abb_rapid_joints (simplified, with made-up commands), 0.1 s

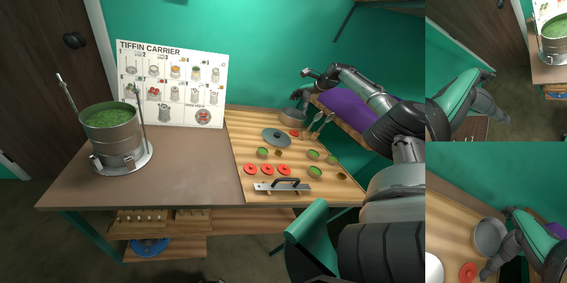R joints 125 81 -107 42 91 -58 -2, 472 -791 102, 0 1 -100, 78 -62 -1, 96, tips 15 -32 111, 21 125 112, 4 126 112, -12 126 109, -29 121 88. L joints 106 73 -55 127 82 -97 51, 458 243 246, 0 0 -100, -100 0 0, 96, tips 15 12 123, 21 -106 124, 4 -106 125, -13 -107 122, -28 -104 102. Torso joints 150. Base. Head -35 29. Camera 183 -53 396, 57 -50 -65, -56 -82 14
T_ROB_R: MoveAbsJ [124.8,81.4,-107.2,41.7,91.1,-57.7,-1.9], v10, fine, tool0;
T_ROB_R: g_MoveTo 96.0;
T_ROB_R: Set_thumb [15.5,-31.9,110.9];
T_ROB_R: Set_index [21.0,124.9,111.5];
T_ROB_R: Set_middle [4.0,125.7,112.4];
T_ROB_R: Set_ring [-12.4,125.8,108.8];
T_ROB_R: Set_little [-29.4,121.3,87.9];
T_ROB_L: MoveAbsJ [105.5,72.6,-54.6,127.0,82.4,-96.6,50.7], v10, fine, tool0;
T_ROB_L: g_MoveTo 96.0;
T_ROB_L: Set_thumb [15.1,12.0,123.1];
T_ROB_L: Set_index [21.1,-105.7,124.2];
T_ROB_L: Set_middle [4.0,-106.2,125.3];
T_ROB_L: Set_ring [-12.5,-106.9,121.5];
T_ROB_L: Set_little [-28.1,-104.4,102.2];
Set_torso [150.5];
Set_base [0.0,0.0,0.0];
Set_head [-35.1,29.4];

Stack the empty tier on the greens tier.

T_ROB_R: MoveAbsJ [123.9,81.0,-107.5,40.6,92.4,-56.5,-2.5], v60, fine, tool0;
T_ROB_R: Set_thumb [15.4,-32.1,110.8];
T_ROB_R: Set_middle [4.1,125.7,112.7];
T_ROB_R: Set_ring [-12.4,125.6,108.9];
T_ROB_R: Set_little [-29.3,121.5,87.9];
T_ROB_L: MoveAbsJ [105.6,72.6,-54.5,127.0,82.5,-96.8,50.7], v10, fine, tool0;
Set_base [-0.1,0.0,0.0];
Set_head [-35.0,29.4];
